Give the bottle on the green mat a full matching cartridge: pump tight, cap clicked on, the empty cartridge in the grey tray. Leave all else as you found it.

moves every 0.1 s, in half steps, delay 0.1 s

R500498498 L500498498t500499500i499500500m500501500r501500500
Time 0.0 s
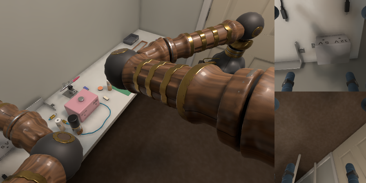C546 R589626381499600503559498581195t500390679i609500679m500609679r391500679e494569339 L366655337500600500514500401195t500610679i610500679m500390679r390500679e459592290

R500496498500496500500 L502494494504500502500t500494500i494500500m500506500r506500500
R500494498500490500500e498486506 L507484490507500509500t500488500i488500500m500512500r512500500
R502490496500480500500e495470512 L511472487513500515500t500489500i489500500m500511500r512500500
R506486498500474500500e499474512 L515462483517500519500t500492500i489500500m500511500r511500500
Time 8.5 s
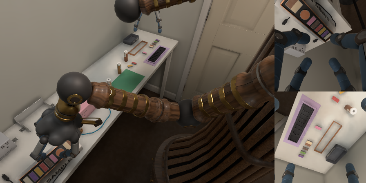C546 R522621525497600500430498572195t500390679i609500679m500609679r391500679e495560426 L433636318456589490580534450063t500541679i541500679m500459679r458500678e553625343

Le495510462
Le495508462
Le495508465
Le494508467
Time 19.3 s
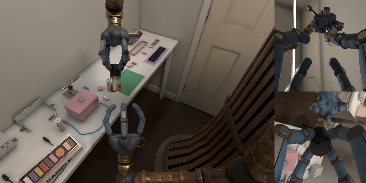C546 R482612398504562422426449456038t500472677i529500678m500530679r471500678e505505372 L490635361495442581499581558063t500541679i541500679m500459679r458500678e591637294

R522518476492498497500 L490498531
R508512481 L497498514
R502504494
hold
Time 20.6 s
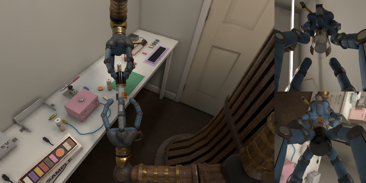C546 R486618389507557418426448458038t500472677i529500678m500530679r471500678e504508373 L488634366495442581499581558063t500541679i541500679m500459679r458500678e588637297

R504514478
R503506490498500500500
hold
hold
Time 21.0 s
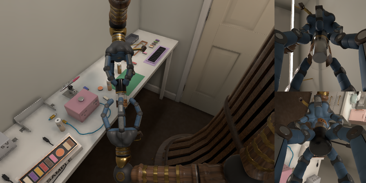C546 R486622384507557418425448458038t500472677i529500678m500530679r471500678e505510370 L488634366495442581499581558063t500541679i541500679m500459679r458500678e588637297

hold
Lt500496500i496500500m500504500r504500500
hold
Lt500496500i496500500m500505500r504500500
Ri460501473m500458472r541502473 Lt500496500i495500500m500505500r504500500
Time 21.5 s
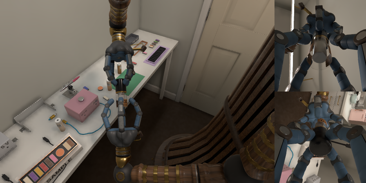C546 R486622384507556418425448458038t500472677i529500678m500530679r471500678e505510370 L488634366495442581499581558057t500538679i539500679m500461679r461500679e588637297

Lt500496500m500504500r504500500
Lt500496500i495500500m500505500r504500500
Lt500496500i495500500m500505500r504500500
Lt500496500i495500500m500505500r504500500
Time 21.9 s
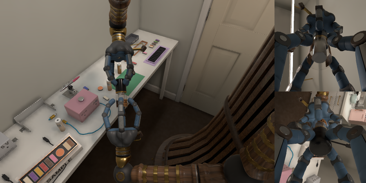C546 R486622384507556418425448458038t500472677i529500678m500530679r471500678e505510370 L488634366495442581499581558048t500533679i534500679m500466679r465500679e588637297

Lt500496500i495500500m500502500r504500500
Lt500501500i501500500m500499500r504500500
Lt500501500i501500499r505500500
Lt500489495i483500492m500517492r514500493
Lt500478489i467500483m500532483r529500483
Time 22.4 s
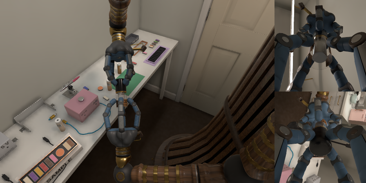C546 R486622384507556418425448458038t500472677i529500678m500530679r471500678e505510370 L488634366495442581499581558044t500531679i532500679m500467679r470500679e588637297

Lt500471483i457500473m500542473r539500473
R502494506 L504500502
R501488514
R500484522 Lr538500475
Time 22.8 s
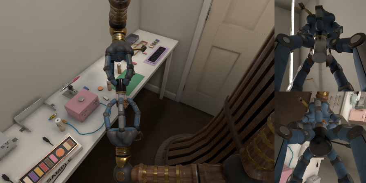C546 R487622384507556418425448458038t500472677i528501678m499530679r470500678e505510370 L488634366495442581499581558038t500528678i529500678m500471678r472500678e588637297

R500480528
R499476534
R501470542
R502472556504498500500e488500523
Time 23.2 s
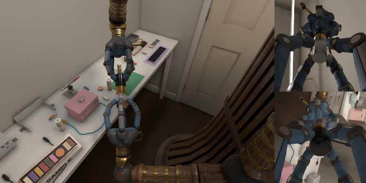C546 R486618388507556418425448458038t500472677i529500678m500530679r471500678e503508373 L488635366495442581499581558038t500528678i529500678m499471678r472501678e588637297

R502480574512498501500
R504502577520498504500
R507530567528498504500
R510548557534498503500
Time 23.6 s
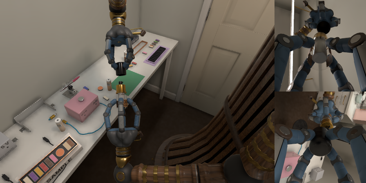C546 R486614404507563423427451453038t500472677i529500678m500530679r471500678e501508377 L488635366495442581499582558038t500528678i529500678m499471678r472501678e588637297

R510552555536496505500t500525485r541503473
R512552555536496505500
R512552555536498505500
R510554555536498505500 Li460501473m502540474r538498475
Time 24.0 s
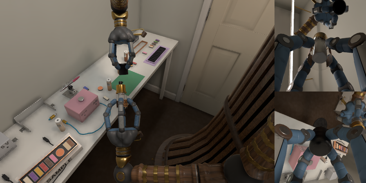C546 R488626418507581442429463440038t500472677i529500678m500530679r471500678e503515372 L488635366495442581499582558038t500528678i529500678m499471678r472501678e588637297

R510554557538496505500e521558459
R510554555538496505500
R510554553538498505500
R512560553536498505500
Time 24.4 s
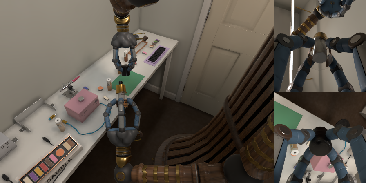C546 R490639431506594466432478430038t500472677i529500678m500530679r471500678e507526365 L488635366495442581499582558038t500528678i529500678m499471678r472500678e588637297

R512570553536496505500
R508578547532498504500
R505582535524500504500
R504584520516498503500e523574492
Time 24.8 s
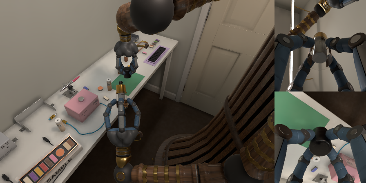C546 R491652442504599488433493426038t500472677i529500678m500530679r471500678e512540359 L488635366495442581499582558038t500528678i529500678m499471678r472500678e588637297

R505584512510498503500
R506572506
R504554502
R502534500
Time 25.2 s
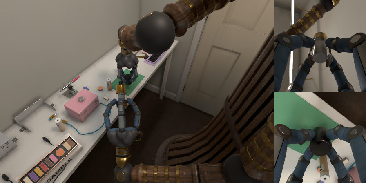C546 R492672447503600498434500425038t500472677i529500678m500530679r471500678e515554359 L488635366495442581499582558038t500528678i529500678m499471678r472500678e588637297

R502514500
hold
hold
hold
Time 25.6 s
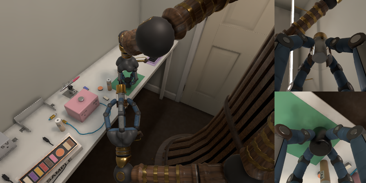C546 R492676447502600498434500425038t500472677i529500678m500530679r471500678e516557360 L488635366495442581499582558038t500528678i529500678m499471678r472500678e588637297

R504512504500500504500
R504524506500500506500
R504522504
R502514502 Lt499473484i459502473r537498476
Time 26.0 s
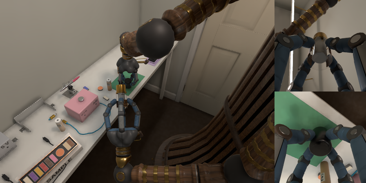C546 R492679447500600498434499425038t500472677i529500678m500530679r471500678e516558361 L488635366495442581499582558038t500528678i529500678m499471678r472500678e588637297

R502508500
hold
hold
hold
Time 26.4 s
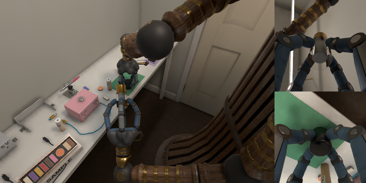C546 R492681447500600498434498425038t500472677i529500678m500530679r471501678e516559361 L488635366495442581499581558038t500528678i529500678m500471678r472500678e588637297

R502504500500500500500t500513494i478501489m500476488r522502489
Rt500499500i499500500m500499500r501500500
Ri501500500m500501500r499500500
Rt500499500i501500500m500501500r499500500
Rt500499500i501500500m500501500r499500500
